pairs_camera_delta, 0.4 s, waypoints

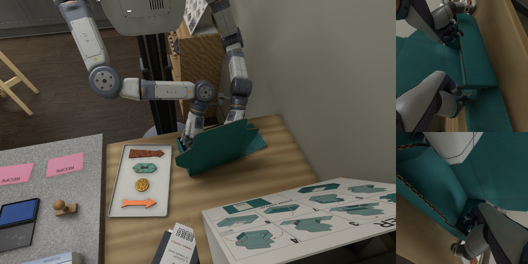R -46 40 847, -53 50 68, 25 87 -43, 34, tips 15 14 124, 15 81 125, 6 43 74, -10 40 66, -21 40 59. L 155 45 854, 37 83 42, 70 -54 47, 0, tips 6 -43 122, 16 -52 126, 6 -45 63, -10 -42 56, -22 -42 51. Base. Camera 747, 2 -59 -81

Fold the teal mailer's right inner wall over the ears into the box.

R: position x=-5 y=+4 z=+0 rotation rx=+3.2 ry=-3.3 rz=-10.5 grip=-1 thumb thumb_x=+0 thumb_y=+0 thumb_z=+0 index index_x=-3 index_y=-3 index_z=+0 middle middle_x=+0 middle_y=+0 middle_z=+0 ring ring_x=+0 ring_y=+0 ring_z=+0 little little_x=+0 little_y=+0 little_z=+0 | L: position x=-7 y=+5 z=+3 rotation rx=+1.1 ry=+0.3 rz=-0.8 thumb thumb_x=+11 thumb_y=-16 thumb_z=-6 index index_x=+4 index_y=+23 index_z=-11 middle middle_x=+0 middle_y=+0 middle_z=+1 ring ring_x=+0 ring_y=+0 ring_z=+0 little little_x=+1 little_y=+0 little_z=+0 | base forward=+0 left=+0 turn_left=+0.0
